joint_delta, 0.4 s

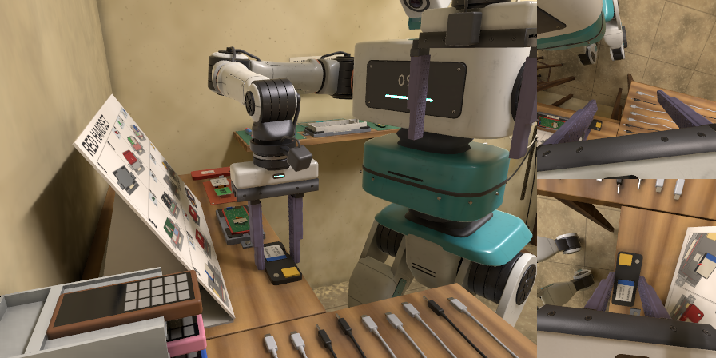R joints 97 15 -96 87 -83 86 5, 463 -21 14, 0 0 -100, 92 -39 0, 50. L joints 133 48 -91 121 131 -101 77, 293 179 219, 0 0 -100, 0 100 0, 128. Torso joints 283. Base. Camera 819 423 358, -58 -74 -34, -78 62 -4

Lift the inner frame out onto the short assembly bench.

R499502499501499499500512 B500500500
